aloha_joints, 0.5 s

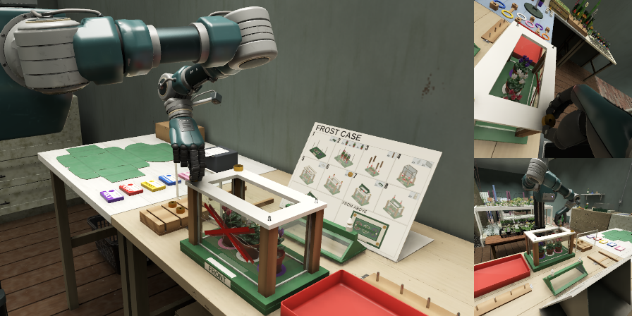R joints 96 13 -114 105 -80 101 18, 395 -35 216, 0 0 -100, -30 -95 0, 18, tips 17 30 124, 23 63 125, 6 64 125, -10 42 56, -22 42 51. Torso joints 857. Base. Camera -129 -849 565, 60 74 -30, 78 -63 1
[1.667, 0.227, -1.996, 1.840, -1.388, 1.770, 0.310, 0.19, 0.017, 0.030, 0.124, 0.023, 0.063, 0.125, 0.006, 0.064, 0.125, -0.010, 0.042, 0.056, -0.022, 0.042, 0.051, 0.857, 0.000, 0.000, 0.000]

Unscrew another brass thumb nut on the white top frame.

[1.810, 0.246, -2.168, 2.236, -1.990, 1.608, -0.368, 0.03, 0.016, 0.042, 0.121, 0.023, 0.060, 0.124, 0.006, 0.059, 0.123, -0.011, 0.042, 0.056, -0.021, 0.042, 0.051, 0.856, 0.000, 0.000, 0.000]
